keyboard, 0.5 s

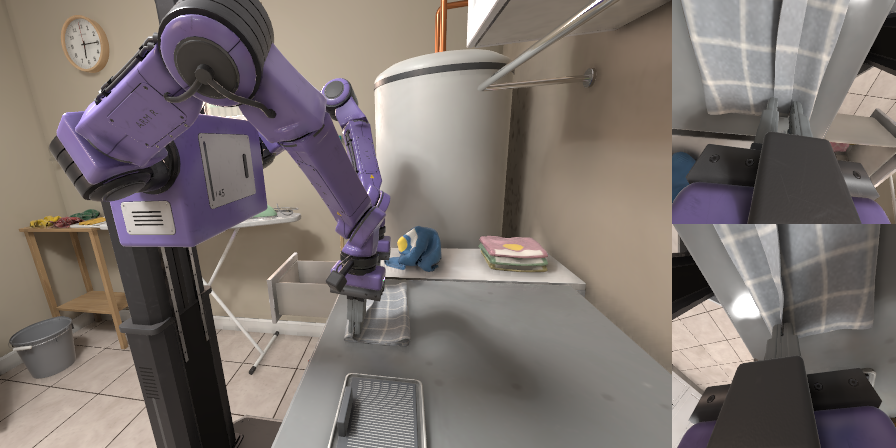R 17 344 530, -9 100 2, 95 9 -31, 2. L 68 352 734, -5 100 2, -97 -5 23, 18. Base. Camera 1222, -2 25 97, 100 6 0

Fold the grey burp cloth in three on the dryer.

R> a1 r6 k2 l4 x2 L> r12 s2 i1 j3 z8
